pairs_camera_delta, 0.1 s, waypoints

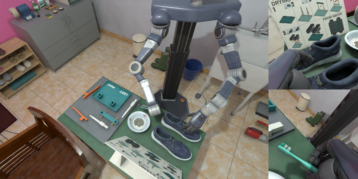R 127 154 1157, -7 57 82, 26 -79 56, 22, tips 15 27 124, 21 64 125, 4 65 125, -12 64 122, -28 66 109. L 335 210 951, -30 37 88, 55 -69 48, 92, tips 15 7 124, 21 -100 125, 4 -100 125, -12 -101 122, -28 -101 104. Base. Camera 1039, -5 -60 -80

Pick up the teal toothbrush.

R: position x=+0 y=+1 z=+2 rotation rx=-0.1 ry=+0.3 rz=+0.0 grip=-17 thumb thumb_x=+0 thumb_y=+9 thumb_z=+0 index index_x=+0 index_y=-11 index_z=+0 middle middle_x=+0 middle_y=-9 middle_z=+0 ring ring_x=+0 ring_y=-12 ring_z=+0 little little_x=+0 little_y=-11 little_z=+0 | L: position x=-1 y=+1 z=+0 grip=-1 thumb thumb_x=+0 thumb_y=+1 thumb_z=+0 index index_x=+0 index_y=+1 index_z=+1 middle middle_x=+0 middle_y=-1 middle_z=+0 ring ring_x=+0 ring_y=+0 ring_z=+0 little little_x=+0 little_y=-1 little_z=+0 | base forward=+0 left=+0 turn_left=+0.0
